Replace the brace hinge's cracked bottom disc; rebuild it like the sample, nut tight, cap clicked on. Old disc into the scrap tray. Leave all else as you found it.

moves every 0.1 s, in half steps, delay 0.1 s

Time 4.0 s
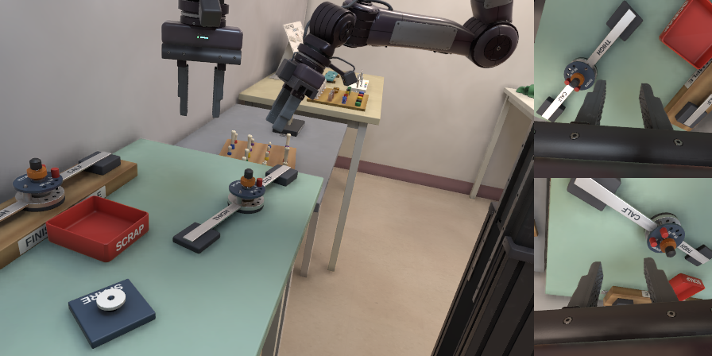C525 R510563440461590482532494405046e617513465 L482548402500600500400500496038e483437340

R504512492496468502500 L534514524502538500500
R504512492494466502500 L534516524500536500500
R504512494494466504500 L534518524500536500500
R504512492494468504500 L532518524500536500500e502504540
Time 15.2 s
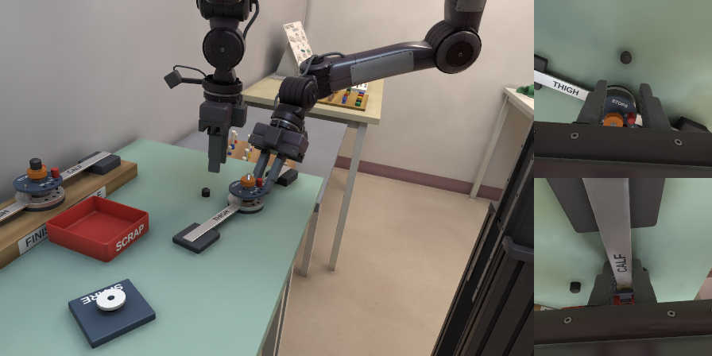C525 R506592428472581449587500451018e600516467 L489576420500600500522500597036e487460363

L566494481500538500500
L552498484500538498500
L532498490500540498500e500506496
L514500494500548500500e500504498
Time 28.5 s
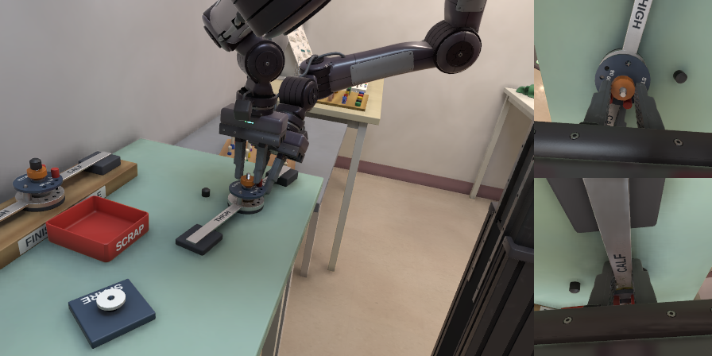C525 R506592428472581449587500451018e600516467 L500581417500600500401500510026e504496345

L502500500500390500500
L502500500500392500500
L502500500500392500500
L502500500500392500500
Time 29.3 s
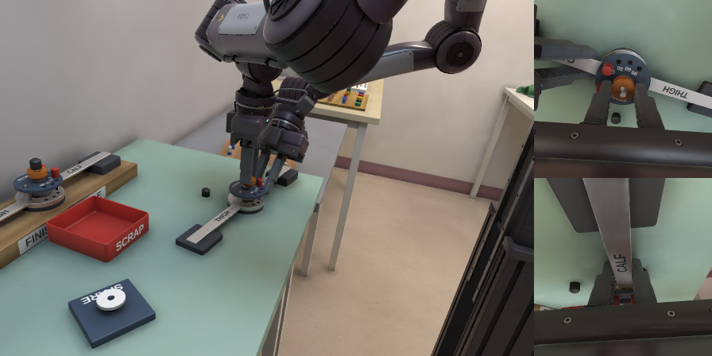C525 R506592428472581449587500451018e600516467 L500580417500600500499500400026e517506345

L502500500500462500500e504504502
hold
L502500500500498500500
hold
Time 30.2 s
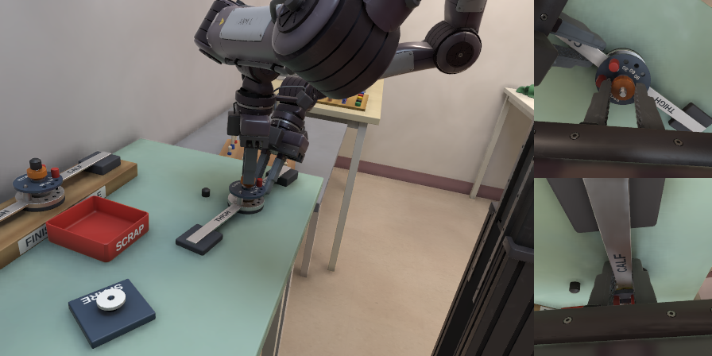C525 R506592428472581449587500451018e600516467 L500580417500600500510500400026e518507345

hold
hold
L502498498500504502500
L502498498500526500500
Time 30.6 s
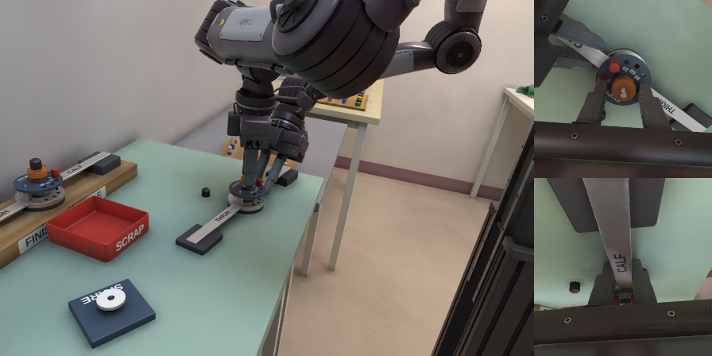C525 R506592428472581449587500451018e600516467 L500581417500600500509500400036e518507345

L500498498500554500500
L500498500500582500500
L500498500500600500500
L502498498500606500500
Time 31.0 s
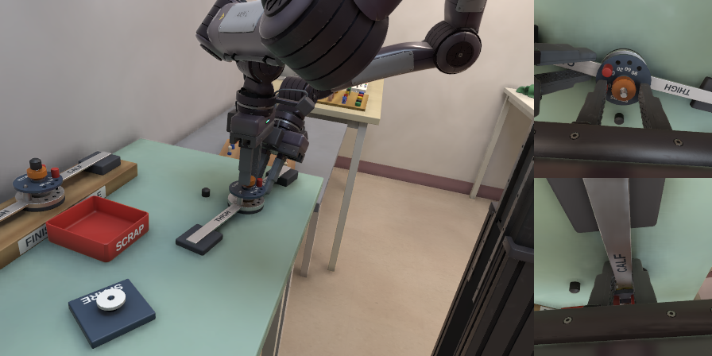C525 R506592428472581449587500451018e600516467 L500581417500600499453499412036e513504345

L502500498500608500500
L502500498500608500500
L500498498500610500500
L500498500500610500500
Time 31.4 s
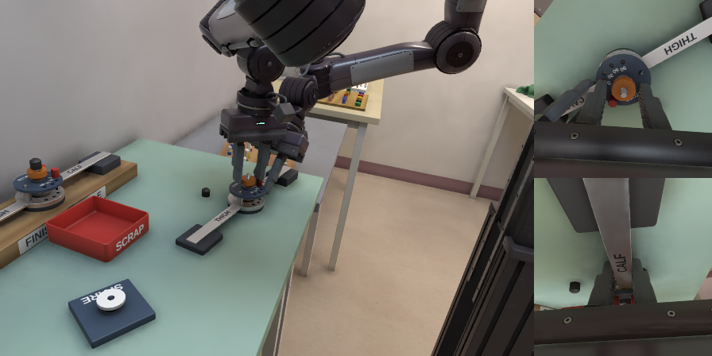C525 R506592428472581449587500451018e600516467 L500581417499600500401499485036e507499344

L502500498500608500500
L502500498500608500500e472470506
L500498498500608500500
L500498500500608500500
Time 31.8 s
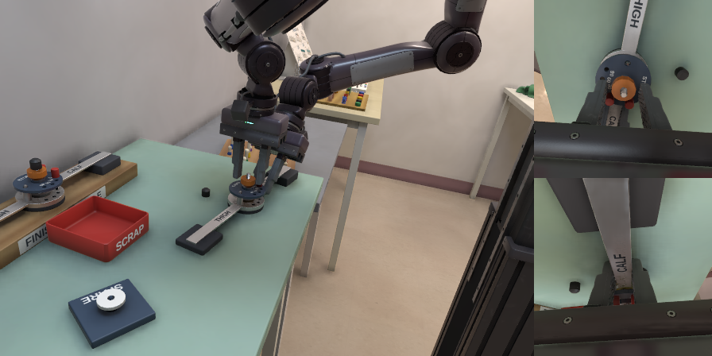C525 R506592428472581449587500451018e600516467 L500581417499600500416499554036e501493345

L502498498500608500500
L502498500500608500500
L502500498500608500500
L502498500500610500500
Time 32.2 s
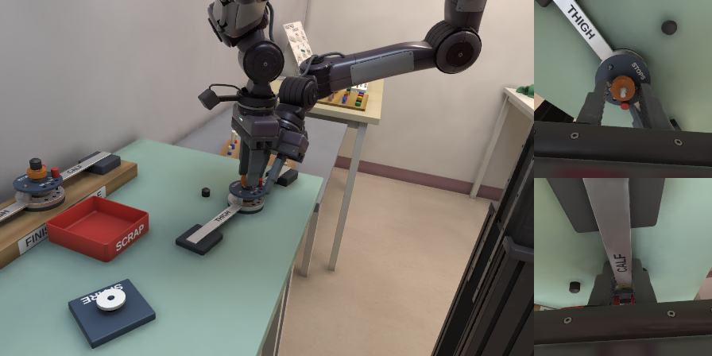C525 R506592428472581449587500451018e600516467 L500581417500600500493500600036e497487347

L502498498500608500500
L500498498500608500500
L500500498500610500500
L502500500500610500500
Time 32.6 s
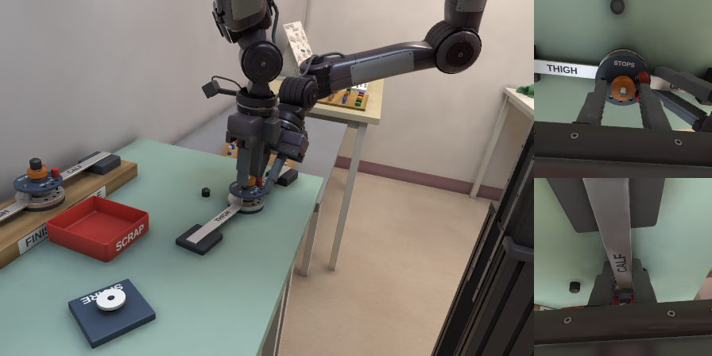C525 R506592428472581449587500451018e600516467 L500581417500600500569500572036e493481350

L502498500500608500500
L500498498500608500500e484462526
L502498498500608500500
L502498500500608500500
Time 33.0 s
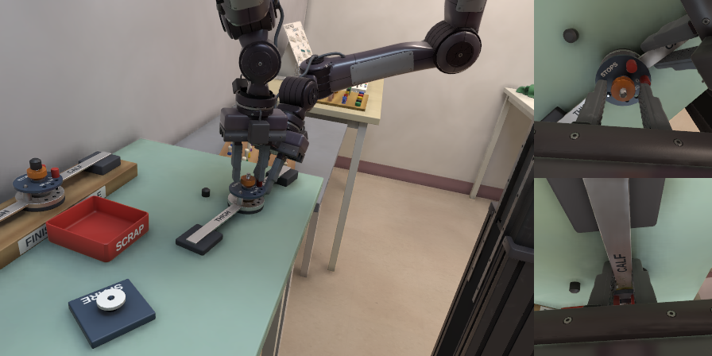C525 R506592428472581449587500451018e600516467 L500581417500600500600500509036e489473355

L500500498500608500500
L500500498500608500500
L502498498500608500500
L502498500500610500500
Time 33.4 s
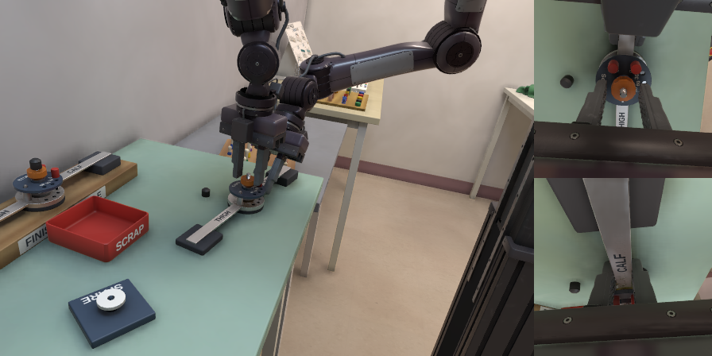C525 R506592428472581449587500451018e600516467 L500581417500600500574500433036e488465360

L502498498500606500500
L502498498500590500500
L500500498500568500500
L500500498500538500500
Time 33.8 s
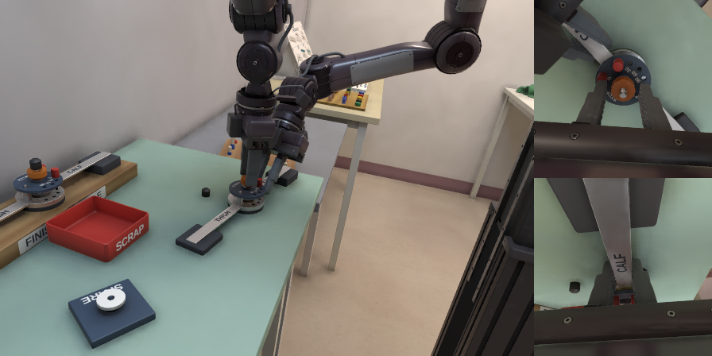C525 R506592428472581449587500451018e600516467 L500581417500600500516500401036e487458366

hold
L502498500500502500500
hold
L502498498500500500464
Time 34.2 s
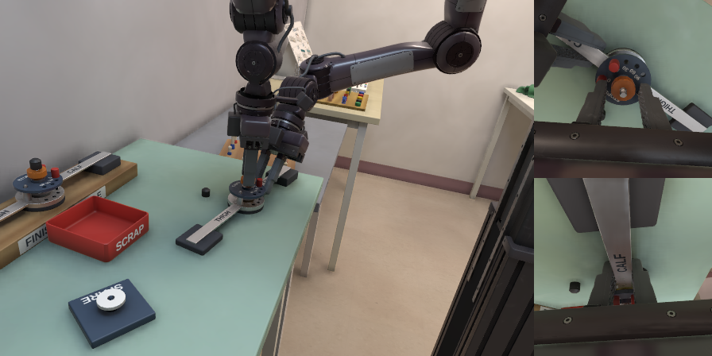C525 R506592428472581449587500451018e600516467 L500581417500600500510500400036e488458367

L502500498
hold
hold
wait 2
L502498500500494500500
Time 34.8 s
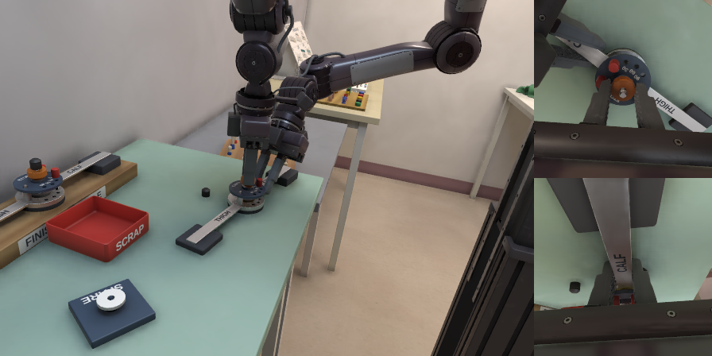C525 R506592428472581449587500451018e600516467 L500581417500600500510500400026e488458367

L502498500500472500500
L502498498500446500500
L502498498500418500500
L502498498500400500500
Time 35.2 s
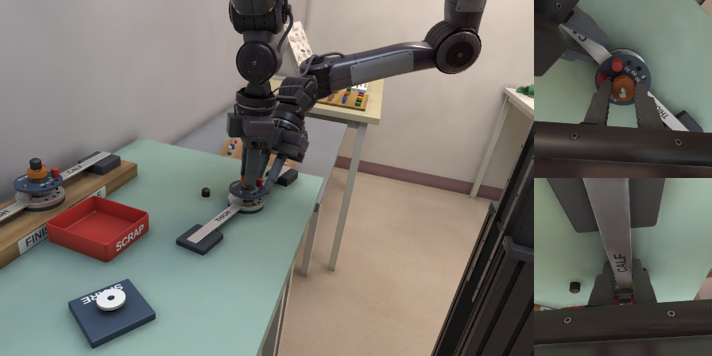C525 R506592428472581449587500452018e600516467 L500581417500600500547500412026e487462363

L502498498500394500500
L502498500500392500500
L502498500500390500500
L502498500500390500500
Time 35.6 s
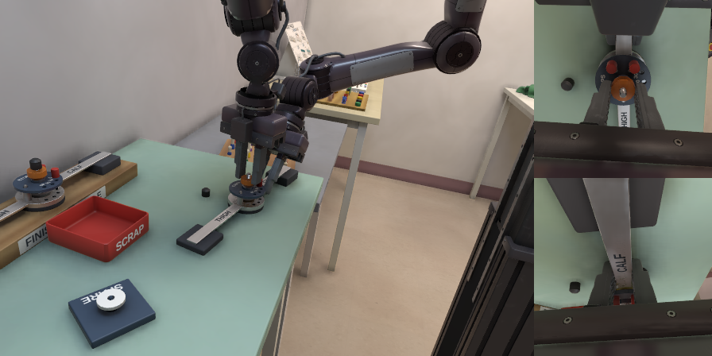C525 R506592428472581449587500451018e600516467 L500581417500600500597500474026e489470357

L502498500500392500500
L502498500500392502500
L502498500500392502500
L502498500500392500500
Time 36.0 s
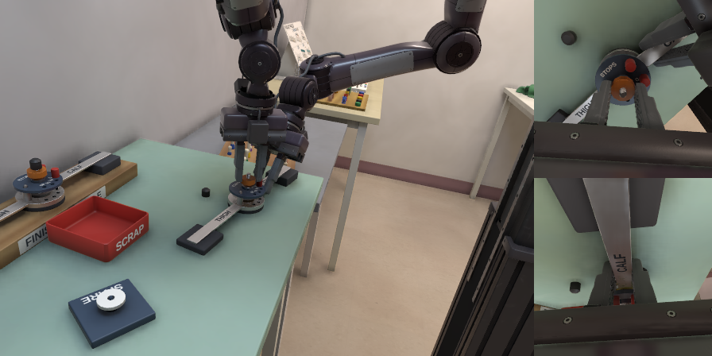C525 R506592428472581449587500451018e600516467 L500581417500600500590500544026e491478352

L502498500500392500500
R502502498 L502498500500392502500
L502498500500390502500
L502498500500390500500
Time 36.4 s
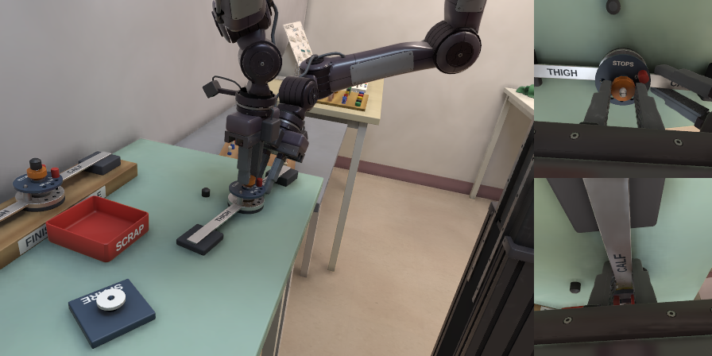C525 R506592428472581449587500451018e600516467 L500581417500600500528500596026e495485348

L502498498500392500500
L502498498500392502500
L502498500500392500500
L500498500500392500500
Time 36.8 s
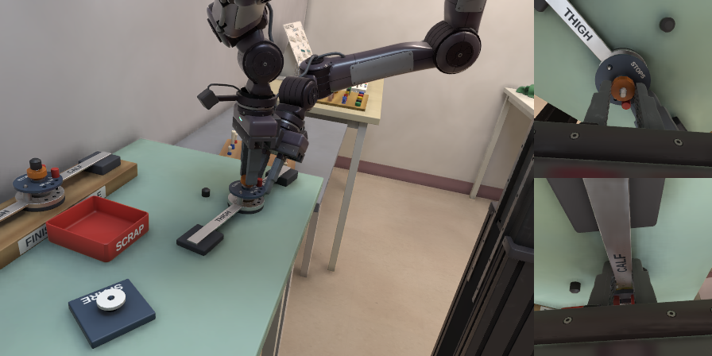C525 R506592428472581449587500451018e600516467 L500581417500600500440500580026e500491345

L502498500500392500500e518520498
L502498498500390500500
L502498498500392500500
L502498498500392500500
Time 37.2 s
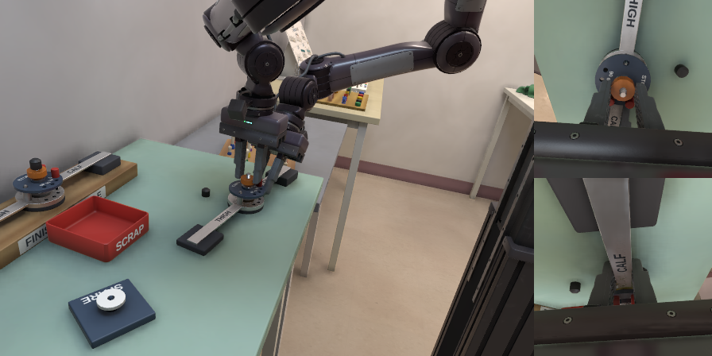C525 R506592428472581449587500451018e600516467 L500581417500600500400500510026e505496344

L502498498500390500500
L502498498500390500500
L502498500500392500500
L502498500500392500500
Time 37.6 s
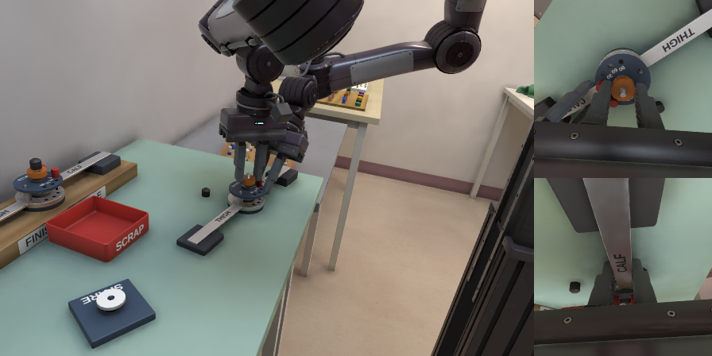C525 R506592428472581449587500451018e600516467 L500581417500600500419500441026e511502344

L502498500500392500500
L502498500500394500500
L502498500500410500500
L502498500500432500500
